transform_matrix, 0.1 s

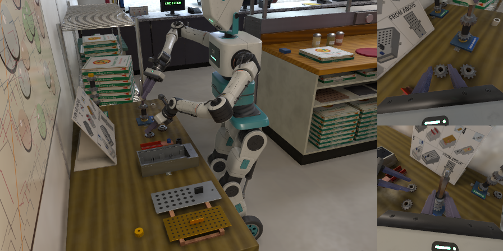R 536 -118 165, 59 39 -71, 55 -84 0, 27. L 513 71 46, 50 -49 -71, -70 -71 0, 50. Base. Camera 583 1548 818, -16 -87 -46, -98 20 -3
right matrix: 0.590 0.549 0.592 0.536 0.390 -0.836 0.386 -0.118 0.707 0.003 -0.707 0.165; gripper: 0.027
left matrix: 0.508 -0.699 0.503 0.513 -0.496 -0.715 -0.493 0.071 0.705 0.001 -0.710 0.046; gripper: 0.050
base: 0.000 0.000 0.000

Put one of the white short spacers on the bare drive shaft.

right matrix: 0.588 0.548 0.594 0.536 0.389 -0.836 0.386 -0.118 0.709 0.004 -0.705 0.142; gripper: 0.000
left matrix: 0.508 -0.697 0.505 0.519 -0.495 -0.717 -0.491 0.065 0.705 0.000 -0.709 0.035
